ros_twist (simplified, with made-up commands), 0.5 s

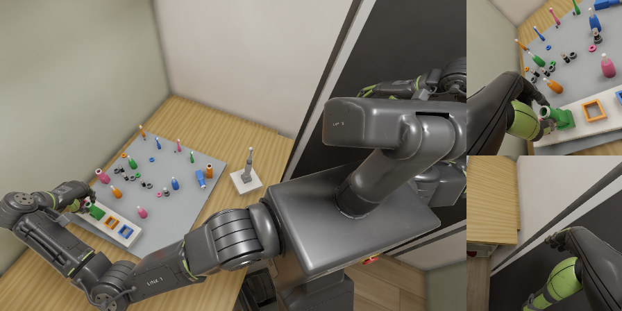R 284 -317 350, 1 0 -100, 96 29 0, 96, tips 15 -12 123, 21 106 124, 4 106 125, -13 107 122, -28 104 102. L 346 596 125, 2 0 -100, -82 58 -1, 8, tips 17 -30 125, 16 -62 126, 6 -45 62, -10 -43 56, -22 -42 51. Base. Camera -83 285 848, 54 -22 -81, -31 -95 5

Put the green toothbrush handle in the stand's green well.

right_twist: {linear: {x: 0.000, y: 0.000, z: 0.000}, angular: {x: 0.00, y: 0.00, z: 0.00}}
right_gripper: {position: 0.096}
right_thumb: {thumb_x: 0.000, thumb_y: 0.000, thumb_z: 0.000}
right_index: {index_x: 0.000, index_y: 0.000, index_z: 0.000}
right_middle: {middle_x: 0.000, middle_y: 0.000, middle_z: 0.000}
right_ring: {ring_x: 0.000, ring_y: 0.000, ring_z: 0.000}
right_little: {little_x: 0.000, little_y: 0.000, little_z: 0.000}
left_twist: {linear: {x: 0.001, y: 0.001, z: -0.024}, angular: {x: 0.00, y: 0.00, z: 0.00}}
left_gripper: {position: 0.000}
left_thumb: {thumb_x: -0.003, thumb_y: 0.000, thumb_z: -0.001}
left_index: {index_x: 0.000, index_y: 0.000, index_z: 0.000}
left_middle: {middle_x: 0.000, middle_y: 0.000, middle_z: 0.000}
left_ring: {ring_x: 0.000, ring_y: 0.000, ring_z: 0.000}
left_little: {little_x: 0.000, little_y: 0.000, little_z: 0.000}
cmd_vel: {linear: {x: 0.000, y: 0.000}, angular: {z: 0.000}}
